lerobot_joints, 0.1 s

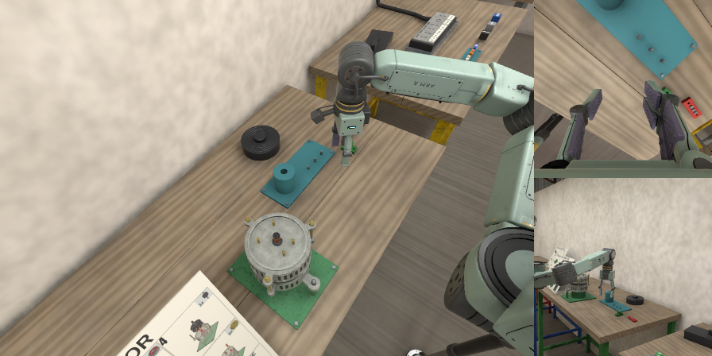R joints 73 105 -73 112 -70 100 -11, 639 -107 112, -1 0 -100, 80 -59 -1, 62. Torso joints 617. Base. Camera 311 326 700, 53 -31 -79, -61 -79 -10
{"j1.pos": 73.1, "j2.pos": 104.6, "j3.pos": -73.3, "j4.pos": 111.7, "j5.pos": -69.6, "j6.pos": 99.8, "j7.pos": -11.1, "grip.pos": 52, "t1.pos": 617.3, "forward.pos": 0.0, "left.pos": 0.0, "turn_left.pos": 0.0}

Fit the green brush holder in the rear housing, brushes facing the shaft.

{"j1.pos": 74.0, "j2.pos": 103.7, "j3.pos": -76.0, "j4.pos": 108.1, "j5.pos": -72.3, "j6.pos": 98.9, "j7.pos": -34.4, "grip.pos": 52, "t1.pos": 618.4, "forward.pos": 0.0, "left.pos": -0.2, "turn_left.pos": 0.0}
